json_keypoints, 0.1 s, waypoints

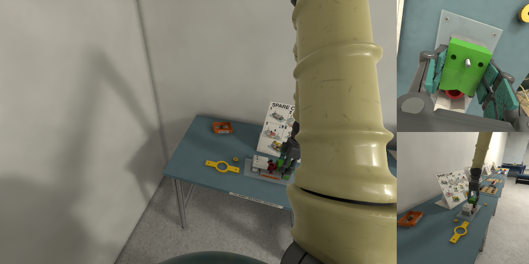R 424 -622 82, 0 0 -100, -76 65 0, 53. Base. Camera 129 -34 698, 72 -30 -63, -39 -92 0
{"arm": {"points": [424.6, -622.4, 201.7, 452.3, -646.3, 81.6, 396.5, -598.6, 81.7]}, "base": [0.0, 0.0, 0.000]}

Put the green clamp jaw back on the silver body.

{"arm": {"points": [423.8, -622.9, 196.4, 448.7, -643.5, 76.5, 400.2, -602.2, 76.3]}, "base": [-0.1, 0.0, 0.000]}
